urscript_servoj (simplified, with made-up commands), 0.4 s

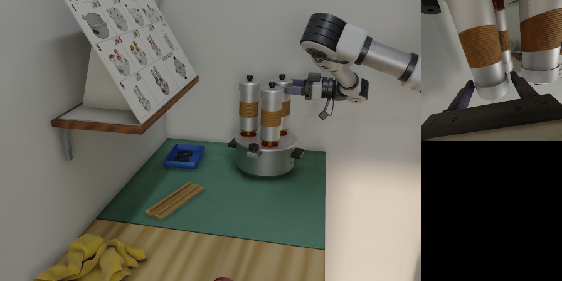R joints -12 112 117 130 162 112 52, 720 -234 268, 100 8 0, -8 100 -1, 80. Torso joints 669. Base. Camera 466 1092 633, 33 -86 -38, -94 -35 -1
servoj([-0.2029, 1.9591, 2.0380, 2.2673, 2.8327, 1.9522, 0.9115])
rq_move(70)
set_torso([0.669])
set_base([0.000, 0.000, 0.0000])

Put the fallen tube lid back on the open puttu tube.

servoj([-0.2607, 2.0286, 1.9144, 2.3204, 2.7283, 1.9185, 0.9545])
set_base([0.000, 0.000, 0.0001])
